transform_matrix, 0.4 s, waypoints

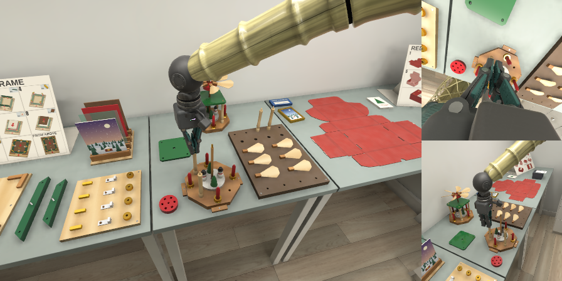R 593 152 140, 0 0 -100, 50 -87 0, 4. Camera 132 14 575, 74 13 -66, 17 -99 0
matrix: 0.865 0.501 0.000 0.593 0.501 -0.865 -0.004 0.152 -0.002 0.004 -1.000 0.140; gripper: 0.004

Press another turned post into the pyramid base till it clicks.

matrix: 0.865 0.501 0.007 0.593 0.501 -0.865 -0.003 0.152 0.004 0.006 -1.000 0.125; gripper: 0.000
